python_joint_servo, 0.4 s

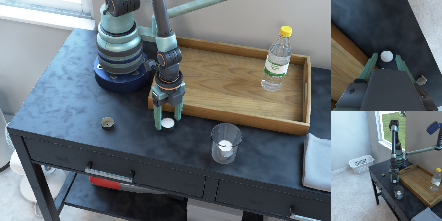R joints -48 17 142 20 0, 179 197 787, 0 0 -100, 74 -68 0, 53. Camera 946 378 1673, -66 -16 -73, -25 97 1
arm.servo_j([-0.833, 0.297, 2.487, 0.358, 0.003])
arm.gripper.move(0.053)

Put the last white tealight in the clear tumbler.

arm.servo_j([-0.833, 0.317, 2.485, 0.338, 0.003])
arm.gripper.move(0.032)
